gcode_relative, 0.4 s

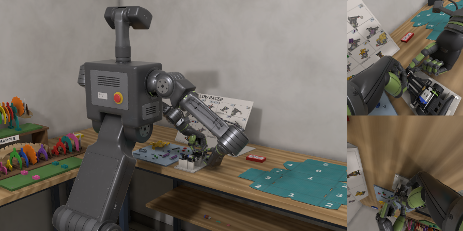R 380 -184 42, 38 92 -6, -4 -5 -100, 8, tips 15 29 124, 15 61 126, 6 45 63, -10 43 56, -22 41 51. L 384 -145 41, -11 -23 -97, -87 49 -1, 0, tips 17 -41 105, 20 -50 107, 6 -45 63, -10 -43 56, -22 -42 51. Base. Camera -1182 -1092 664, 80 56 -23, 57 -82 0

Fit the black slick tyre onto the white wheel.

T1 G91 G1 X0.2 Y8.7 Z0.3 A0.0 B0.0 C0.0 S0.0
T1 M100 (thumb) 3.5 21.4 -14.1
T1 M100 (index) 5.7 -20.7 -16.7
T1 M100 (ring) 0.3 -0.1 1.0
T1 M100 (little) -0.4 0.0 0.9
